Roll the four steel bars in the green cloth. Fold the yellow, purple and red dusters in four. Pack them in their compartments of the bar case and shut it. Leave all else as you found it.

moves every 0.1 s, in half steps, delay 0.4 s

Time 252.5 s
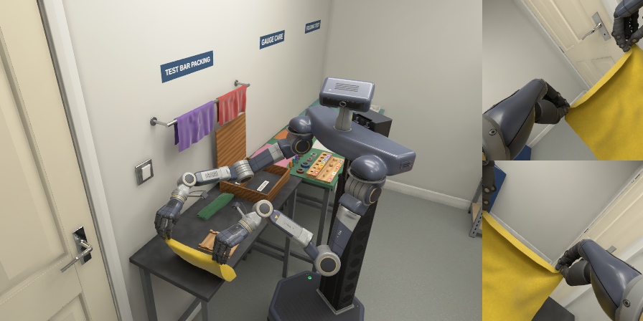C529 R434717498484588455472452417000t512553618i522550624m504559627r487548622l472551610e506697591 L483716469464588469567548557000t516454623i522447626m504454624r488453622l473451609e584725477

hold
R503498501
hold
hold
hold
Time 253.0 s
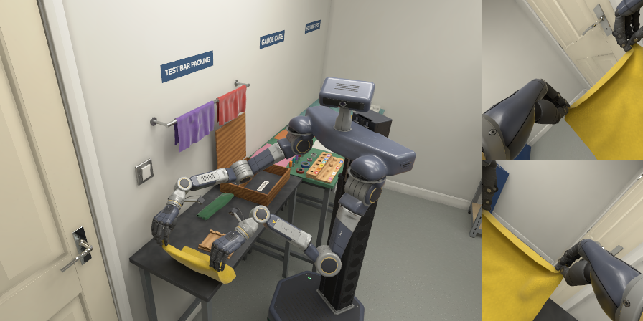C529 R432720494486588455473453416000t512553618i522550624m504559627r487548622l472551610e505695585 L481720465464588469567547558000t516454623i522447626m504454624r488453622l473451609e584725477

L501498502
hold
hold
hold
hold
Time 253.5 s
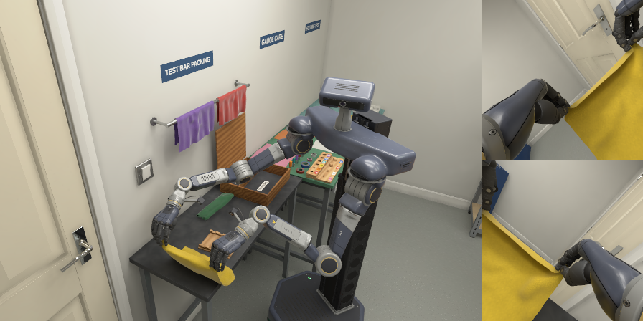C529 R432720494486588455473453416000t512553618i522550624m504559627r487548622l472551610e505695585 L481720465464588469567547558000t515454623i522447626m504454624r488453622l473451609e584725477

hold
hold
hold
hold
hold
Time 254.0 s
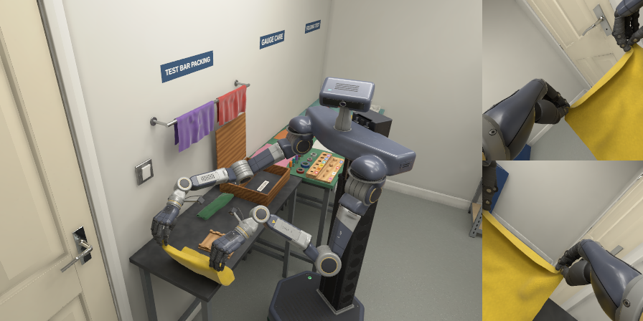C529 R432720494486588455473453416000t512553618i522550624m504559627r487548622l472551610e505695585 L481720465464588469567547558000t515454623i522447626m504454624r488453622l473451609e584725477

hold
hold
hold
hold
hold
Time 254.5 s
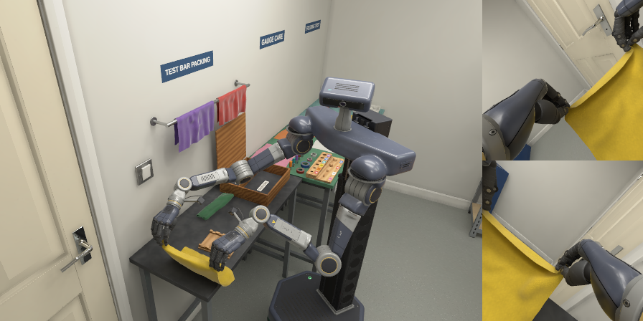C529 R432720494486588455473453416000t512553618i522550624m504559627r487548622l472551610e505695585 L481720465464588469567547558000t515454623i522447626m504454625r488453622l473451609e584725477

hold
hold
hold
hold
hold
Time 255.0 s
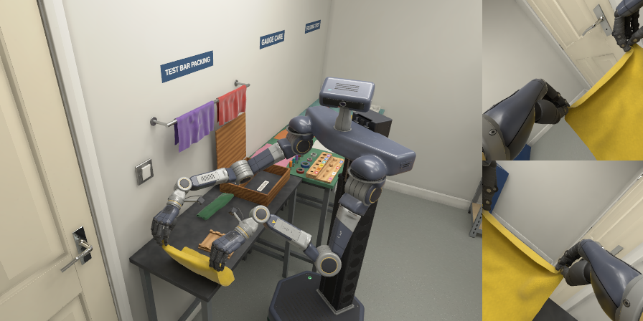C529 R432720494486588455473453416000t512553618i522550624m504559627r487548622l472551610e505695585 L481720465464588469567547558000t515454623i522447626m504454624r488453622l473451609e584725477

hold
hold
hold
hold
hold
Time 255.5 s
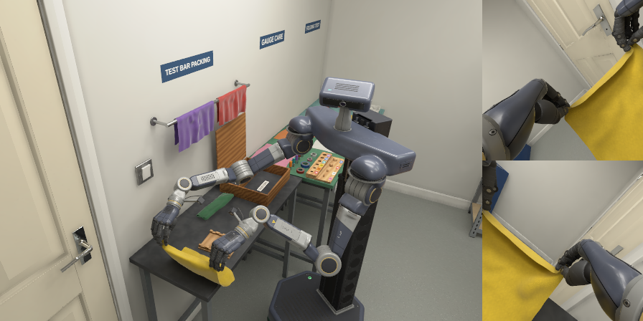C529 R432720494486588455473453416000t512553618i522550624m504559627r487548622l472551610e505695585 L481720465464588469567547558000t515454623i522447626m504454624r488453622l473451609e584725477

hold
hold
hold
hold
R505502504 L504502502
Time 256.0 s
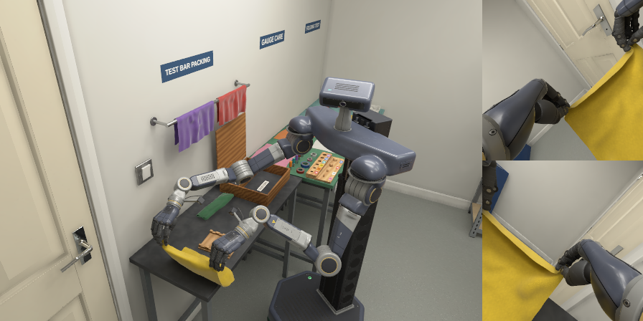C529 R432720494486588455473453416000t512553618i522550624m504559627r487548622l472551610e505695585 L481720465464588469567547558000t515454623i522447626m504454624r488453622l473451609e584725477

R506508506 L506508506
R506514510 L508514509498498501500
R507518512 L509518511
R509520516498500501500 L510522513
R510520517 L511522515
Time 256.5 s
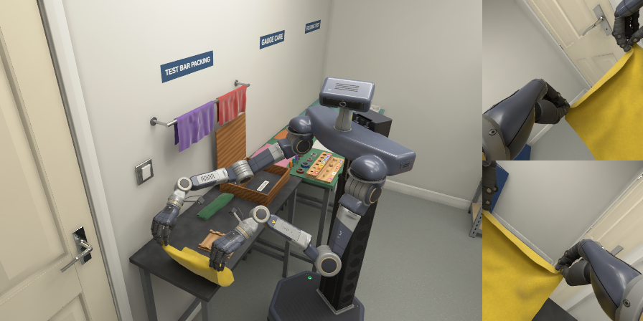C529 R432720494486588455473453416000t512553618i522550624m504559627r487548622l472551610e505695586 L481720466464588469567547558000t515454623i522447626m504454624r488453622l473451609e584725477

R512522516e506514515 L513522513498498501500
R512520516e506512515 L512522516
R510522517498500501500e509516511 L512522516
R510520517 L512520516
R513520518 L513520518
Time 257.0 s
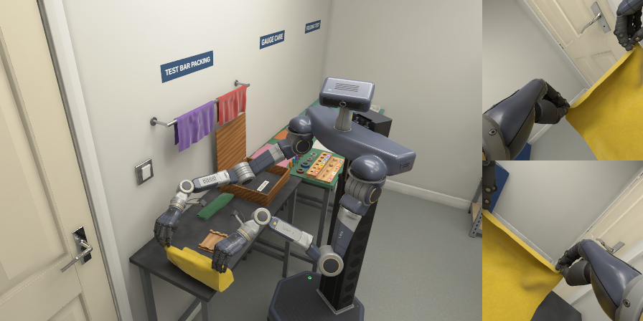C529 R433726497485588455473452416000t512553618i522550624m504559627r487548622l472551610e508700588 L483725468464588468566548558000t515454623i522447626m504454624r488453622l473451609e588727480

R513518518 L513520518498500501500
R514518520498500501500 L513520518
R514516520 L513518518
R514518520 L514518520499498503500
R513518522 L514518520
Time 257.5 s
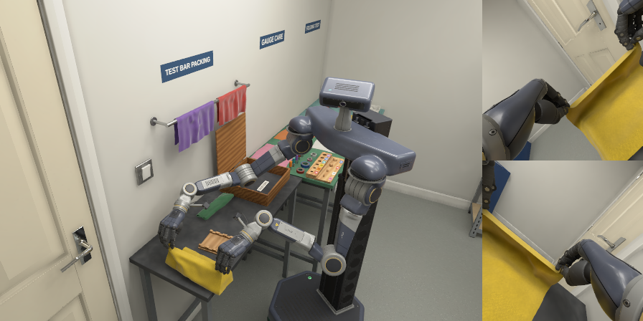C529 R436731502485587454473451417000t512553618i522550624m504559627r487548622l472551610e510705593 L486731473464587467565548558000t515454623i522447626m504454625r488453622l473451609e592729483

R515516521 L514518520
R514516520497500499500 L514516520
R514514520 L514516520498500501500
R515514521 L514516520
R514514520498498501500 L514514520
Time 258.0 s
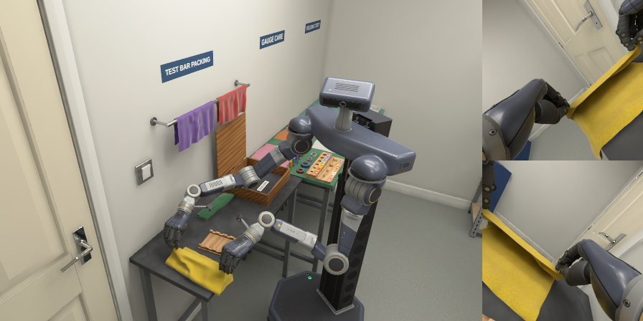C529 R439737507484587453473451417000t512553618i522550624m504559627r487548622l472551610e515710597 L489737478463587466564550558000t515454623i522447626m504454625r488453622l473451609e596731486

R512512516 L513512518
R508508514 L511508515498500501500
R507506512 L508506509
L506504506
hold
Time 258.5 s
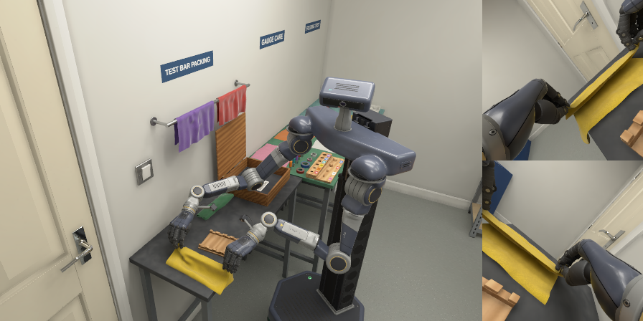C529 R442741513484586452473449418000t512553618i522550624m504559627r487548622l472551610e519715601 L492741483463586466564551558000t515453623i522447626m504454625r488453622l473451609e600733489

hold
hold
hold
hold
hold
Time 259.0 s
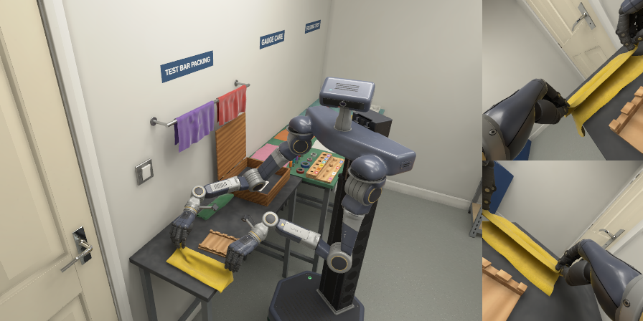C529 R443743515484586451474449418000t512553618i522550624m504559627r487548622l472551610e521716602 L494743486462586465564551557000t515453623i522447626m504454625r488453622l473451609e601733490

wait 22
R504500502498500501500 L503502501
R506504506 L504506502501502502500
R507506508498502501500 L505508504499502503500
R508508509 L506510506
R507510512497500502500 L506514506499500503500
R509512511 L506514506499500503500
R509512511498500501500 L506514506
R508510509498500501500 L506510506498500501500
